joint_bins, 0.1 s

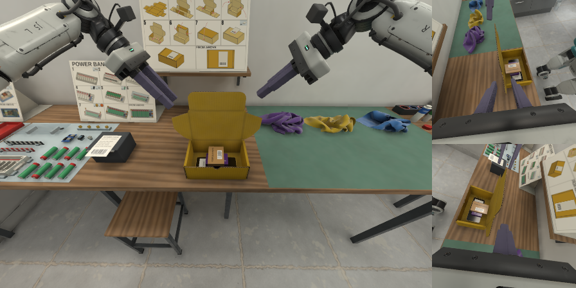R joints 102 42 -81 73 -65 75 -62, 606 -149 255, 26 58 -77, 95 -1 31, 0. L joints 101 33 -81 55 -58 92 -62, 584 145 240, -1 -59 -81, -100 1 0, 40. Torso joints 298. Base. Head 0 43. Camera 153 0 452, 73 0 -68, 0 -100 0

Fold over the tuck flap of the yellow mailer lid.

131 123 122 129 130 123 132 0 124 128 127 133 127 122 130 81 128 128 128 128 128 128
